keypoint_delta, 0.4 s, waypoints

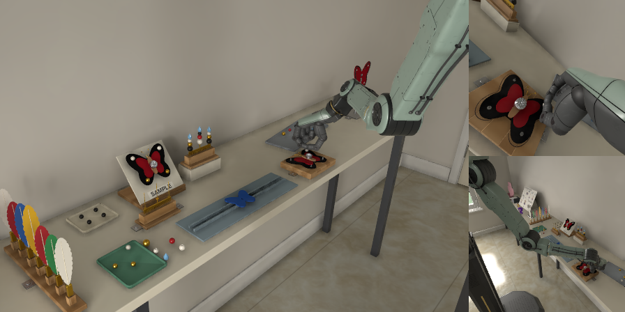R 270 666 1382, -1 100 1, -83 -2 56, 0, tips 23 47 126, 27 61 128, 8 52 78, -13 50 70. Base. Camera 694, 1 45 89, 100 -3 0

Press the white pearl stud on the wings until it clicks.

R495485495502500498502500498t500500500i499503501m500501505r500499505 B500500500
